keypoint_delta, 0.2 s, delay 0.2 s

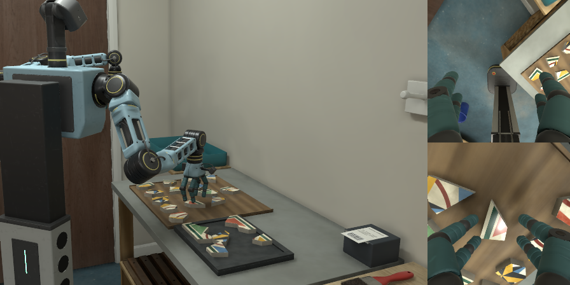R -64 583 1686, 0 100 -1, -50 0 -87, 56, tips 19 -36 131, 19 36 130, -19 36 131, -19 -36 131. L -432 309 2074, 0 100 0, 94 0 -34, 112, tips 19 66 131, 19 -66 131, -19 -66 131, -19 66 131. Base. Camera 636, 0 22 98, 100 -2 0

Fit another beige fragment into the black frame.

R499501511505500503489500502t500500500i500501500m500501500r500499500 L499500499501499500501499500 B500500500
